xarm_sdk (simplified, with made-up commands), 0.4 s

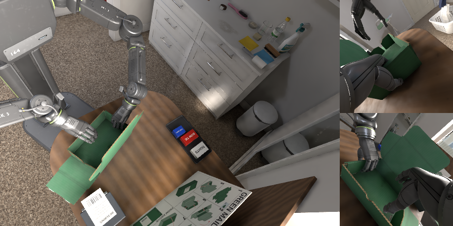R 486 -112 121, 17 7 -98, 93 31 18, 70, tips 12 -2 104, 18 80 105, 3 81 105, -11 81 102, -24 81 89. L 520 32 21, 0 -12 -99, 2 99 -12, 5, tips 13 -30 103, 17 -49 105, 3 -48 105, -10 -47 102, -23 -48 92. Base. Camera 797 -266 888, -11 51 -86, 82 54 22
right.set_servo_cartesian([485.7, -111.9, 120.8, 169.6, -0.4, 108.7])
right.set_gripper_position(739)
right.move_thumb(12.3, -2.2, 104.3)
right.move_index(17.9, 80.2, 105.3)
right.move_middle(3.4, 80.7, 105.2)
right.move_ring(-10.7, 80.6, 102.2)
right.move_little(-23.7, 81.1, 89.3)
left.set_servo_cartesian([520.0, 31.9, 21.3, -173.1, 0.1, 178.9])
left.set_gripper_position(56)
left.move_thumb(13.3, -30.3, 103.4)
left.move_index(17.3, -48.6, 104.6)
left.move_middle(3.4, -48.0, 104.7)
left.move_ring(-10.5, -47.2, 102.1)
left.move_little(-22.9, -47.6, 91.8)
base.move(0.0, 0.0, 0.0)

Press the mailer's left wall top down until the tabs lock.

right.set_servo_cartesian([503.3, -203.5, 121.7, 182.8, -0.1, 101.1])
right.set_gripper_position(740)
right.move_thumb(12.3, -2.1, 104.4)
right.move_index(17.8, 80.4, 105.3)
right.move_ring(-10.7, 80.8, 102.2)
right.move_little(-23.6, 81.4, 89.5)
left.set_servo_cartesian([520.1, 31.4, 21.1, -173.1, 0.1, 178.9])
left.set_gripper_position(0)
left.move_thumb(12.2, -36.8, 101.5)
left.move_index(17.8, -45.5, 103.6)
left.move_middle(3.4, -47.0, 104.7)
left.move_ring(-10.4, -46.1, 102.0)
left.move_little(-22.7, -47.3, 91.7)
